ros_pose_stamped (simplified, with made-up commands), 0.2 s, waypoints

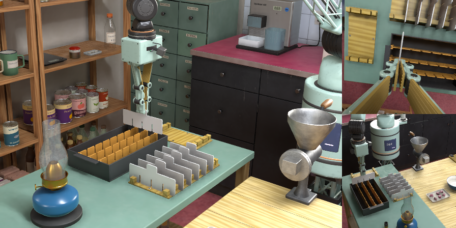R 692 -439 154, -1 1 -100, 100 3 -1, 1. Camera 1943 627 747, -75 -56 -35, -61 79 3
pose: {position: {x: 0.6916, y: -0.4388, z: 0.1535}, orientation: {x: -0.698, y: -0.716, z: -0.002, w: 0.006}}
gripper: {position: 0.0014}

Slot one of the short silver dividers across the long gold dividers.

pose: {position: {x: 0.6936, y: -0.4455, z: 0.1466}, orientation: {x: -0.698, y: -0.716, z: 0.001, w: 0.000}}
gripper: {position: 0.0000}
